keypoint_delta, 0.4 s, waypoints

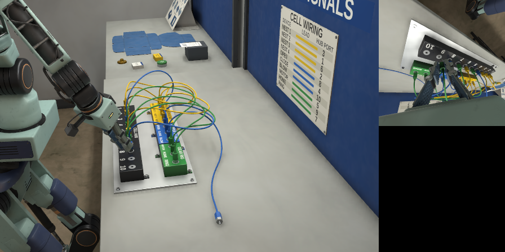R -206 586 1062, 29 86 42, -82 0 57, 15. Base. Camera 687, -1 45 89, 100 3 0

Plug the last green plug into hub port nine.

R504505501490500509515500491 B500500500
